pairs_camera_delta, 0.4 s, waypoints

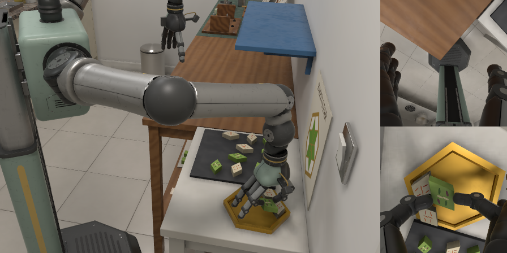R 213 211 995, 0 86 51, -96 14 -24, 25, tips 0 -23 129, 23 89 139, 0 20 131, -23 88 140. L -57 -285 1373, -2 85 52, 37 49 -79, 126, tips 0 76 145, 23 -74 147, 0 -74 147, -23 -74 147. Base. Camera 741, 2 -86 -52

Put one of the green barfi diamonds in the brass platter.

R: position x=+0 y=+9 z=+5 grip=-15 thumb thumb_x=+0 thumb_y=+3 thumb_z=-1 index index_x=+0 index_y=+0 index_z=+0 middle middle_x=+0 middle_y=-3 middle_z=-2 ring ring_x=+0 ring_y=+0 ring_z=+0 | L: position x=+0 y=+0 z=+0 rotation rx=+0.0 ry=+0.0 rz=+0.0 | base forward=+0 left=+0 turn_left=+0.0
